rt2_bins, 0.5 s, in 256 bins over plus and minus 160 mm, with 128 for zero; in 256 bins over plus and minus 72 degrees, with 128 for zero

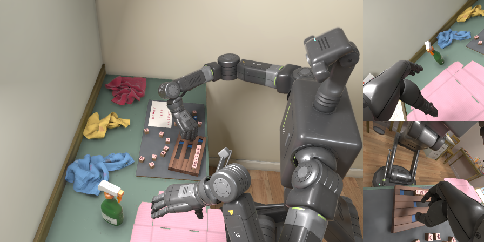R 429 -106 72, -2 1 -100, -86 51 2, 15, tips 15 26 124, 15 68 126, 6 44 74, -10 40 66, -21 39 59. L 377 349 276, 0 0 -100, -100 0 0, 96, tips 15 12 123, 21 -106 124, 4 -106 125, -13 -107 122, -28 -104 102. Base. Camera 337 762 1014, 10 -71 -70, -97 -22 8

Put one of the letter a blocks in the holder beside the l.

0 194 112 125 127 127 50 214 128 128 128 128 128 128 128 128 128 128 128 128 128 128 128 128 128 128 128 128 128 0 128 128 128 128 128 128 128 128 128 128 128 128 128 128 128 128 128 128
